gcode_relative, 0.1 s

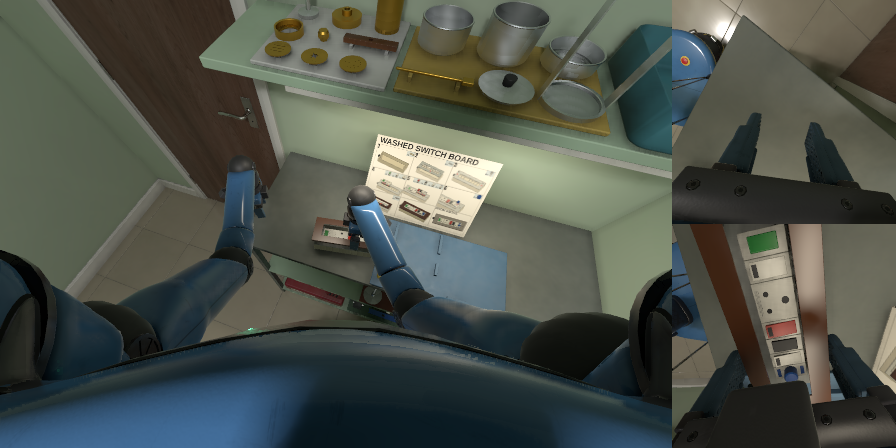R 491 -61 934, 0 0 -100, 99 -15 0, 92. L 585 288 942, 0 0 -100, 99 15 0, 50. Base. Camera 95 1 1752, 47 1 -88, 2 -100 0

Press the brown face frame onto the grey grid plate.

T1 G91 G1 X0.1 Y-1.1 Z-4.3 A1.1 B-0.5 C0.1 S81.0
